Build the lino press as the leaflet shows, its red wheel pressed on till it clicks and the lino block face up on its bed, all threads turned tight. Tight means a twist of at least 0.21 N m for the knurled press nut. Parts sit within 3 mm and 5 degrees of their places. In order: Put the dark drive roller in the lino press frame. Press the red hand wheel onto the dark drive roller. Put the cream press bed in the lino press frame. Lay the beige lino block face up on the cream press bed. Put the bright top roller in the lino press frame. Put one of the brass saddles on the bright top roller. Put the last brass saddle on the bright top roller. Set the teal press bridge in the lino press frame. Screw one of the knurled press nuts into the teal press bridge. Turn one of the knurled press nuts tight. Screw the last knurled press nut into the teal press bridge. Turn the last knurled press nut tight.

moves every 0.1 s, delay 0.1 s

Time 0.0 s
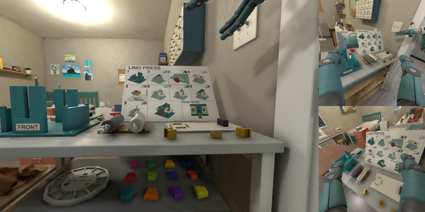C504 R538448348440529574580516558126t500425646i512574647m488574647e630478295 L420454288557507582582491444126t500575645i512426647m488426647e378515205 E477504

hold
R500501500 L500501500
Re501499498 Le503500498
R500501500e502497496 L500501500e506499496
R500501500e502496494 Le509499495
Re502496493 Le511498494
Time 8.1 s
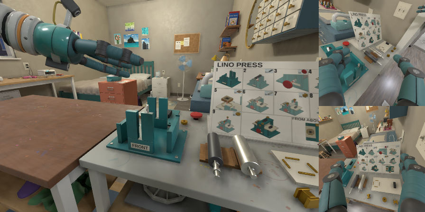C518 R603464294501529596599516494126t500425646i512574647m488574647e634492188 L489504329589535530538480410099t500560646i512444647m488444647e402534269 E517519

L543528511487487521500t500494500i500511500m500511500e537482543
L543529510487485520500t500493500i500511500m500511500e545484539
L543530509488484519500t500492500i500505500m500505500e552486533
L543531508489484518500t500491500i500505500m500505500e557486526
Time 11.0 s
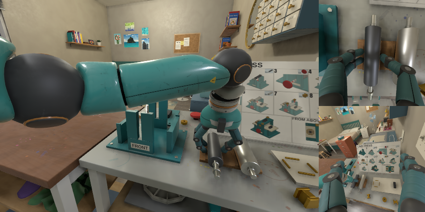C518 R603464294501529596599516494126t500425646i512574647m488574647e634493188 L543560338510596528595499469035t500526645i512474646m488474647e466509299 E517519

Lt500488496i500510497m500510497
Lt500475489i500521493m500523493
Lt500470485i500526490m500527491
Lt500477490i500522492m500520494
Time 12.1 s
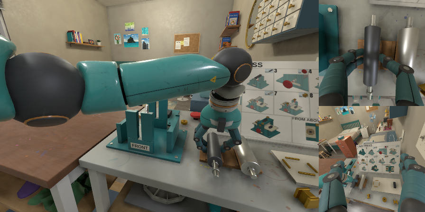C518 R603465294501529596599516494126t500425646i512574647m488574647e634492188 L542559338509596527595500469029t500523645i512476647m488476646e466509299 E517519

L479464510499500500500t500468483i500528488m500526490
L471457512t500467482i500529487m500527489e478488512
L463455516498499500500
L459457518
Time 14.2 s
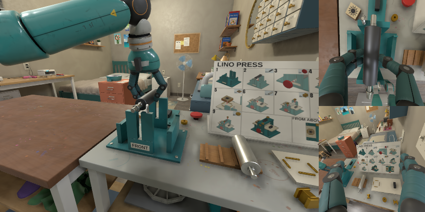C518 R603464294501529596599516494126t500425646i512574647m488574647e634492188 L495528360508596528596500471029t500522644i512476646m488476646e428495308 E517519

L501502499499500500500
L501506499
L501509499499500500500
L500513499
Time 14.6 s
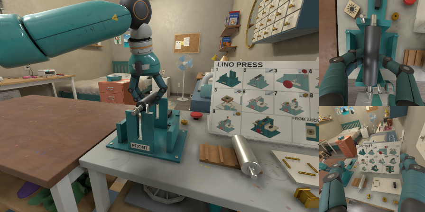C518 R603464294501529596599516494126t500425646i512574647m488574647e634492188 L495531360508596527596500471029t500522644i512476646m488476646e428496307 E517519

L500515499
L500519499
L500522499
L500522499
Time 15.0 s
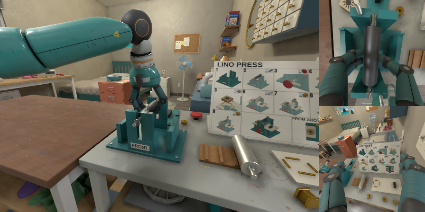C518 R603464294501529596599516494126t500425646i512574647m488574647e634492188 L495540359508596526596500471029t500522644i512476646m488476646e428499306 E517519

L499521499
L499518499
L499514499
L500508500
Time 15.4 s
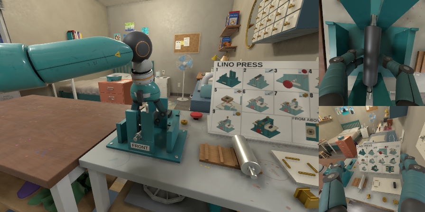C518 R603464294501529596599516494126t500425646i512574647m488574647e634492188 L495550359508596526596500470029t500522644i512476646m488476646e428504304 E517519

L500502500
L499499499
hold
hold
R497504500498500500500 L500500499t500483494i500516495m500514496
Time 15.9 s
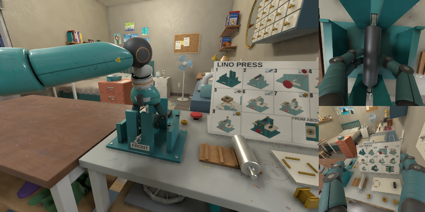C518 R603464294501529596599516494126t500425646i512574647m488574647e634492188 L495552359509596526596500470029t500522644i512476646m488476646e428505304 E517519

R493508500496500501500 Lt500501500i500501500m500501500
R487516500492500502500 L500499499t500502500i500499500m500499500
R481524501487500503500 L500498499t500502500i500497500m500497500
R475532502482499504500 L500497500t500502500i500496500m500496500
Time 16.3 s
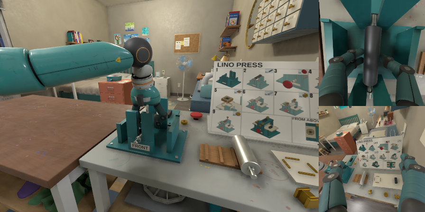C518 R599470294501537593598517492126t500425646i512574647m488574647e635490189 L495552360508596526596500471033t500525645i512474647m488475646e428505304 E517519

R470538500478497504500 L500494500t500503500
R467541498476494504500 L500488500
R466541496475493503500 L499480499t500503500
R465540493475493500500 L496473498t500503500
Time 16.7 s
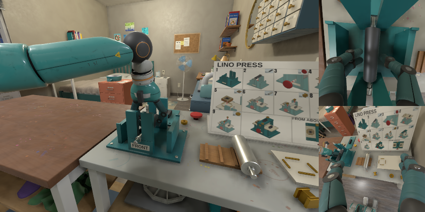C518 R585488294493565576598520492126t500425646i512574647m488574647e637479197 L495548359508596526596500470039t500528645i512471647m488471647e428504304 E517519

R463539490477493497500 L491470494e492490502
R461538487479495494500 L484468488500499500500e485492500
R462534484481498492500 L476469483501498500500m500499500
R466528485484500491500 L468472476501498500500
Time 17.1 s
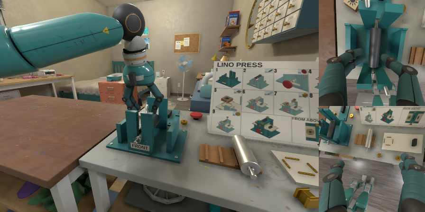C518 R569505288492587549599512494126t500425646i512574647m488574647e633480218 L490535356508596527596500472042t500530645i512471647m488471647e424499305 E517519

R473521487488501492500e480502544 L462473471501497500500e458485490
R482515491492501494500e486496528 L459475468501497500500e453478486
R490509494496501497500e492494516 L458478466501497500500e449470482
R495504497498501499500e497496507 L458481465501497500500e450470477
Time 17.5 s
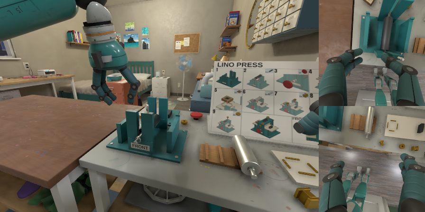C518 R559514283503594535600500492126t500425646i512574647m488574647e625481237 L474524343507595530597500475042t500530645i512471647m488470647e406494301 E517519

L458484464500497500500
L458485464501497500500
L460489465501497500500
L466491470500497500500
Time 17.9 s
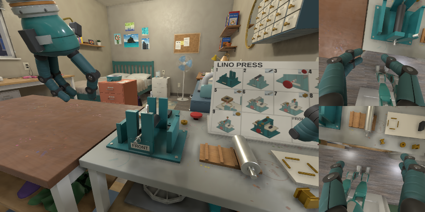C518 R558515283503594534600500491126t500425646i512574647m488574647e624480239 L453517326506594533598500481042t500530645i512471647m488470647e381479284 E517519

L473493476500497500500
L481496483e481481474
L489498490e489490484
L495499496500500500500e495498493
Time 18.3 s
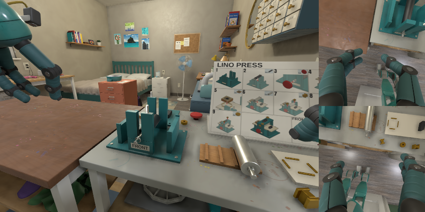C518 R558515283503594534600500491126t500425646i512574647m488574647e624481239 L445515318505594533599500483042t500530645i512471647m488470647e373471274 E517519

hold
hold
hold
hold
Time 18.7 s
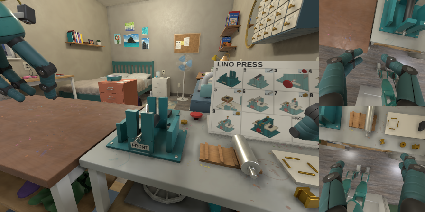C518 R558514283503594534600500491126t500425646i512574647m488574647e624480239 L444514318505594533599500483042t500530645i512471647m488470647e372470273 E517519

B502499494
B505498484
B509498472
B513497460
B516496450
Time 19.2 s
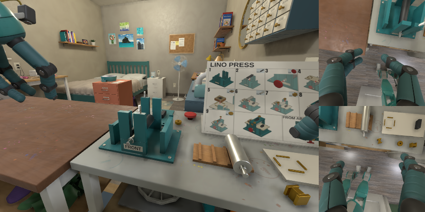C518 R558514283503594534600500491126t500425646i512574647m488574647e624480239 L444514318505594533599500483042t500530645i512471647m488470647e372470273 E517519

B519495441
B521494435
B523493429
B524493425
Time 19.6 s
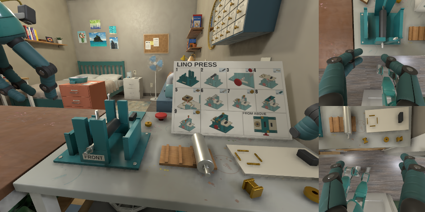C518 R558514283503594534600500491126t500425646i512574647m488574647e624480239 L444514318505594533599500483042t500530645i512471647m488470647e372470273 E517519

B525493422
B524492422
B524492423
B523493427
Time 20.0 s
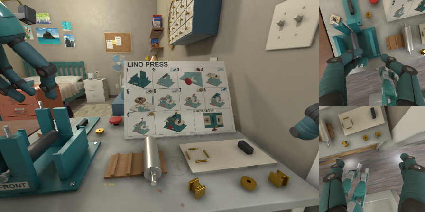C518 R558514283503594534600500491126t500425646i512574647m488574647e624480239 L444514318505594533599500483042t500530645i512471647m488470647e372470273 E517519

B521494433
B519495440
B517496448
B514496458
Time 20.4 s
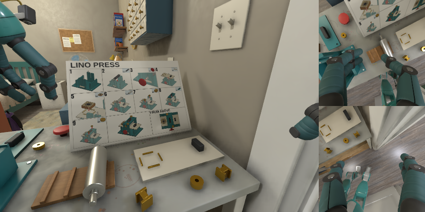C518 R558514283503594534600500491126t500425646i512574647m488574647e624480239 L444514318505594533599500483042t500530645i512471647m488470647e372470273 E517519

B510497468
B506498480
B503500491
hold
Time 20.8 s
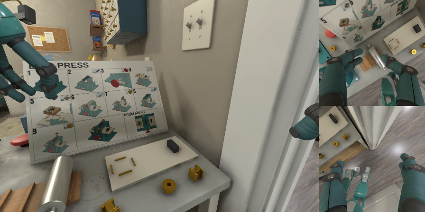C518 R558514283503594534600500491126t500425646i512574647m488574647e624480239 L444514318505594533599501483042t500530645i512471647m488470647e372470273 E517519

hold
hold
hold
E502500
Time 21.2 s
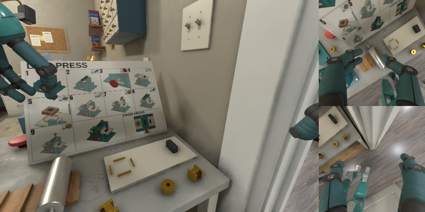C518 R558514283503594534600500491126t500425646i512574647m488574647e624480239 L444514318505594533599500483042t500530645i512471647m488470647e372470273 E517519

E517500
E545500
E576500
E595500
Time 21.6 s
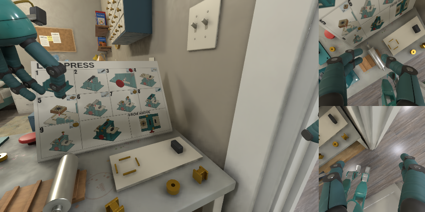C518 R561514279505594534599500485126t500425646i512574647m488574647e624480231 L450514321508594533597500477042t500530645i512471647m488470647e375470281 E521519

E593500
E569500
hold
hold
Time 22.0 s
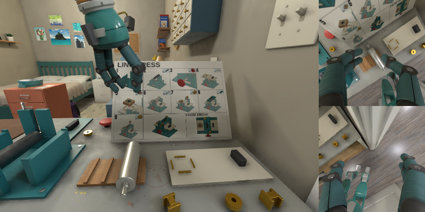C518 R575514254517594530586500449126t500425646i512574647m488574647e616480187 L487514335519594528582500442042t500530645i512471647m488470647e402470325 E543519

hold
hold
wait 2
Lt500501501i500498500m500499500
L497502503t500510501i500490500m500491500
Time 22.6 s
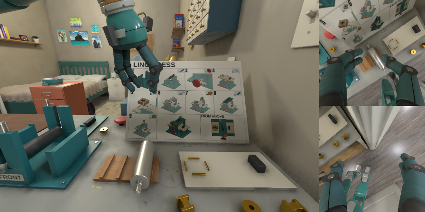C518 R576514250519594528583500444126t500425646i512574647m488574647e613480180 L493514336521594527578500438043t500530645i512471647m488470647e408470331 E546519

L493504507499501500500t500514500i500486500m500487500
L488507514497501500500t500512500m500488500
L482511520496502499500e477487484
L478514524495502499500e475502484
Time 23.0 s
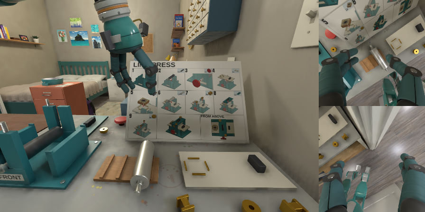C518 R576514250519594528583500444126t500425646i512574647m488574647e613480180 L489517340521595524578499437067t500543646i512459647m488459647e404467328 E546519

L476515526495503499500e478517486
L473517529495503499500e482525487
L469520533494503500500e484527488
L466521536493503499500e488524489
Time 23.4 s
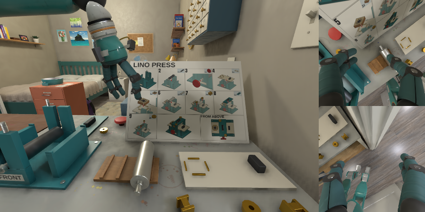C518 R576514250519594529583500444126t500425646i512574647m488574647e613480180 L476525353524596513574491434069t500544646i512457647m488457647e393476320 E546519

L465522538493504499500e492520492
L466519538495505499500
L466523538495505501500
L470519539497507502500
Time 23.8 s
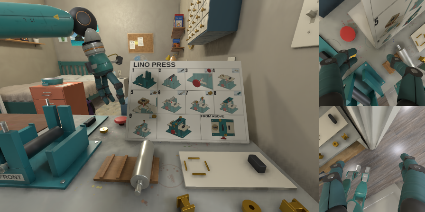C518 R576514250519594528583500444126t500425646i512574647m488574647e613480180 L461534369525597502570483430069t500544646i512457647m488457647e391482318 E546519

L475519539499509504500
L484520536501511507500
L496520531503513510500
L507520525503513512500
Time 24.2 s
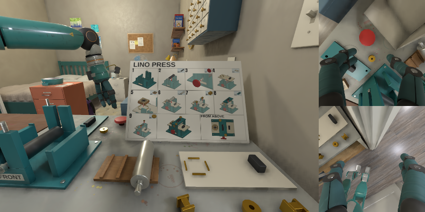C518 R576514250519594528583500444126t500425646i512574647m488574647e613480180 L454543384516599498559488420069t500544646i512457647m488457647e400485325 E546519

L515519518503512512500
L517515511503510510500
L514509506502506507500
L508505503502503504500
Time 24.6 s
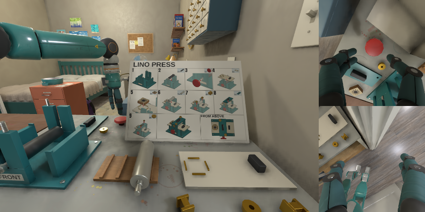C518 R576514250519594528583500444126t500425646i512574647m488574647e613480180 L459549390503600499548498412069t500544646i512457647m488457647e410489331 E546519

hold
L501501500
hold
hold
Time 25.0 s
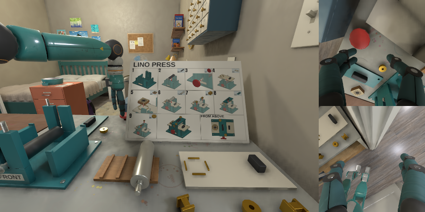C518 R576514250519594528583500444126t500425646i512574647m488574647e613480180 L460550390500600500546500411069t500544646i512457647m488457647e413490332 E546519

L499499503500500499500
L498498507500500497500
L499498513500500496500
L502499517501500496500
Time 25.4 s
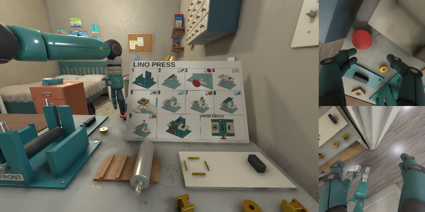C518 R576514250519594528583500444126t500425646i512574647m488574647e613480180 L460549393504600500546499411069t500544646i512457647m488457647e414490333 E546519

L505500518502500496500
L505501517502499497500
L505501513502499499500
L506502508502499500500
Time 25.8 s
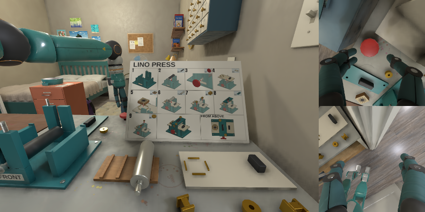C518 R576514250519594528583500444126t500425646i512574647m488574647e613480180 L462549400508600503547499412069t500544646i512457647m488457647e419491335 E546519

hold
L501500501
hold
hold
hold
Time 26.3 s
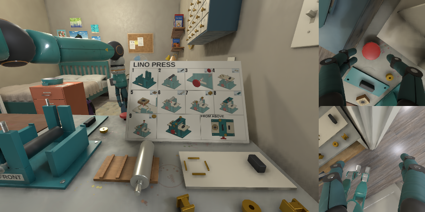C518 R576514250519594528583500444126t500425646i512574647m488574647e613480180 L463550401508600504547500412069t500544646i512457647m488457647e420491335 E546519

hold
L499505500
L499511500
L499515500
L500515500
L501514500
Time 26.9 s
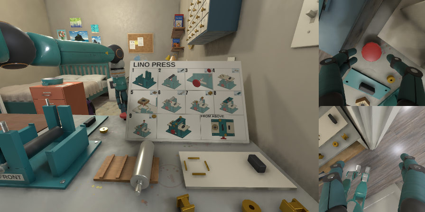C518 R576514250519594528583500444126t500425646i512574647m488574647e613480180 L463554401508600504547500412069t500544646i512457647m488457647e421493334 E546519

L500513500
L499510500
L500507500
hold
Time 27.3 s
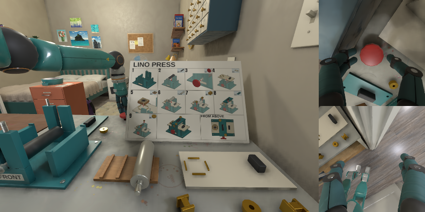C518 R576514250519594528583500444126t500425646i512574647m488574647e613480180 L463559401508600504547500412069t500544646i512457647m488457647e422495334 E546519

hold
L500500500
hold
Lt500496500i500504500m500504500
L500500500501500500500t500488500i500512500m500512500e500504499
Lm500512500
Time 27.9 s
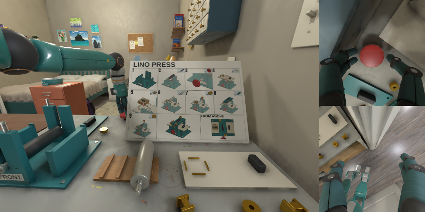C518 R576514250519594528583500444126t500425646i512574647m488574647e613480180 L463560401508600504547500412067t500542646i512459647m488459647e422496334 E546519

Lt500488500i500512500m500512500
Lt500492498i500506499m500506499
Lt500477493i500516496m500516496
Lt500464486i500527492m500526492
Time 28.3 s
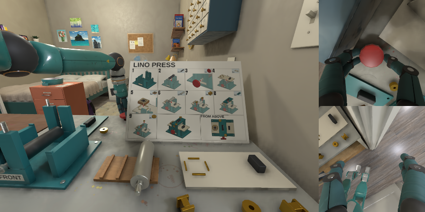C518 R576514250519594528583500444126t500425646i512574647m488574647e613480180 L463560401508600505547500412051t500535646i512466647m488467647e422497334 E546519

Lt500462484i500529490m500529491
L500500500t500461484i500532490m500531490
Lt500462484
L500497500
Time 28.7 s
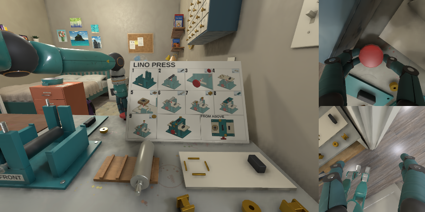C518 R576514250519594528583500444126t500425646i512574647m488574647e613480180 L463560401508600505547501412048t500532645i512467647m488467646e422497334 E546519

L499491501
L496482501500500498500
L494473501501501496500
L490463502501502495500
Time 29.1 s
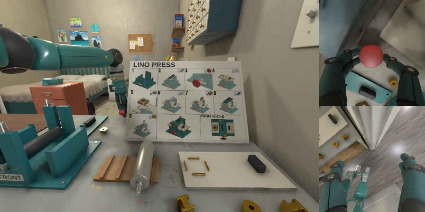C518 R576514250519594528583500444126t500425646i512574647m488574647e613480180 L461553402510599505547500412048t500532645i512467647m488467646e418493334 E546519

L489454503500503494500
L491449503499504496500
L494447503498504498500
L501449501498502501500
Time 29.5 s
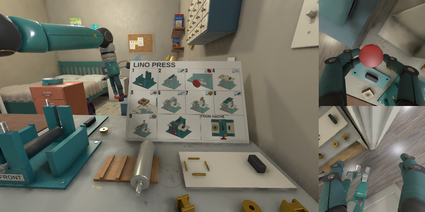C518 R576514250519594528583500444126t500425646i512574647m488574647e613480180 L458532403517599504542496409048t500532645i512467647m488467646e415483334 E546519

L507451498498500504500
L510458497499498506500
L511468496500496506500
L510479496501496504500
